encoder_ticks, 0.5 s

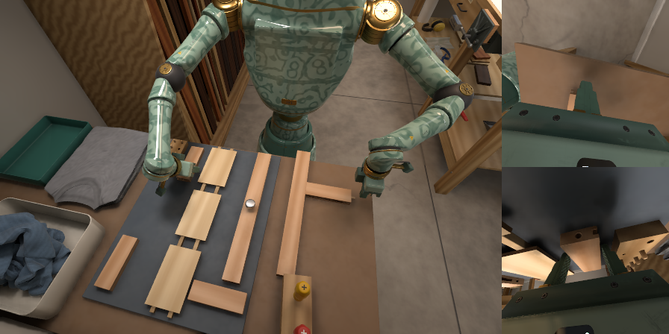R joints 79 28 -92 44 144 -132 -115, 493 -308 831, -57 -1 -82, 1 -100 0, 59. L joints 63 52 -69 101 100 -107 -10, 475 297 846, 1 5 -100, 100 1 1, 0. Torso joints 314. Base. Camera 966 70 1569, -57 -17 -80, -24 97 -3
2951,2362,1001,2551,3685,551,736,59,2767,2642,1268,3198,3186,825,1937,0,314,0,0,2048

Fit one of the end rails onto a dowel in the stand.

2951,2366,1001,2556,3687,553,742,40,2767,2643,1268,3198,3186,825,1937,0,314,0,0,2048
